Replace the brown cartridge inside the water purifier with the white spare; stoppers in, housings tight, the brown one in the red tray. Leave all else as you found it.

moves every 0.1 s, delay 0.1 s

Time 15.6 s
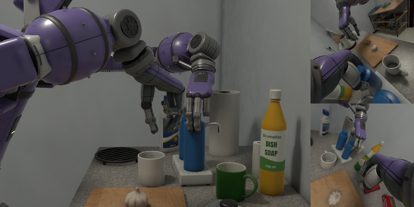C509 R501542443500600500586500551019t515530624i524564626m506564625r490540566e428511379 L523552489501600500521500598046t515484624i524422625m505423625r490460563e484515567

L499504499
L500506499r500500497
L499507499500497501500r500499497
L499509499500493501500
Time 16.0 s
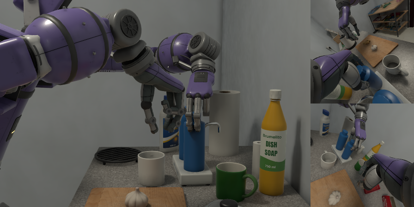C509 R501542443500600500586500551019t515530624i524564626m506564625r490540566e428511379 L523552489501600500519500598046t515485624i525423625m506424624r490460559e484515567

L500509500500487500500
L500508500500482500500t507454484i497522495m500520494r500499498e497498515
L500508500500477501500e496495517
L502508500500472501500t511456485i496520495r500499498e495494517
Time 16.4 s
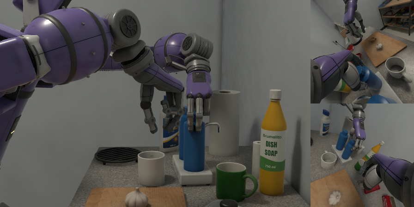C509 R500542443500600500586499551019t515530624i524564626m506564625r490540566e428511379 L522552489501600499495501600045t506484623i526426625m508423625r490458557e483513573

L503508500500466501500t515458487i496518496r500499499e495490516
L502501500500501500500t520461489i495515497m497519494r500499499e500500500
Lt526461489m496520494
Lt526460489i495516497
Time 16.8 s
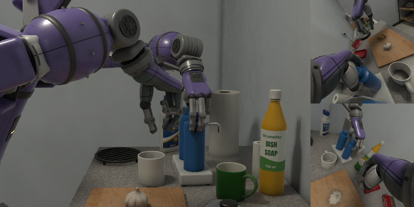C509 R501542443500600500586500551019t515530624i524564626m506564625r490540566e428511379 L522552489501600499488501599045t504485623i526426625m507423625r490457556e482513575

Lt522459488i496517496m498519494
hold
Lt522461488i496517496
L502504500t523464490i496515496m498517495
L503508500t524466491i496514497m498516496
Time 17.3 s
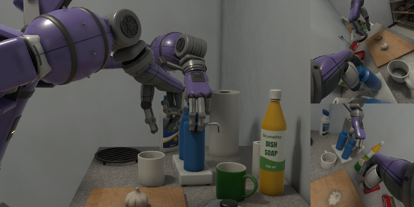C509 R501542443500600500586500551019t515530624i524564626m506564625r490540566e428511379 L522552489501600499488501599045t505485623i526425625m507423625r490457555e483513575

L503510500500495500500t524466491
L503512500500491501500t524465491
L502512500501485501500t511465491i496515497m499516496
L501512500501481501500t511462490i496516497m499517495
